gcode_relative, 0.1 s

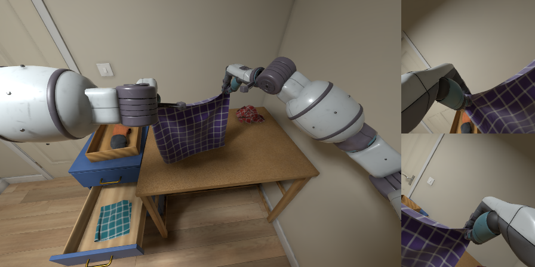R 791 -203 1205, 49 18 -85, 81 27 52, 0, tips 19 50 153, 29 62 155, 6 60 154. L 686 106 1206, 52 9 -85, -84 -15 -52, 0, tips 17 -49 154, 26 -63 155, 6 -63 156. Base. Head -7 41. Camera 167 -11 1505, 75 -9 -66, -12 -99 0

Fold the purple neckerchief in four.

T1 G91 G1 X0.0 Y0.0 Z0.0 A0.0 B0.0 C0.0 S0.6
